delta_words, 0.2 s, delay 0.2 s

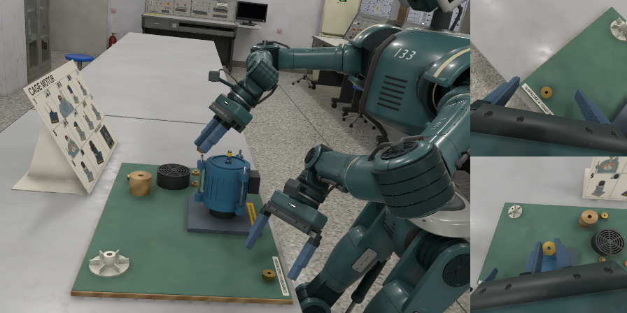R -35 345 988, -57 78 -26, -42 0 91, 24. L 124 477 754, -41 84 -35, -65 0 76, 110. Base. Camera 540, 4 35 94, 99 -11 0

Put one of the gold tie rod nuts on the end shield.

R down 5 close 13 L right 0 tipaway 0 B500500500
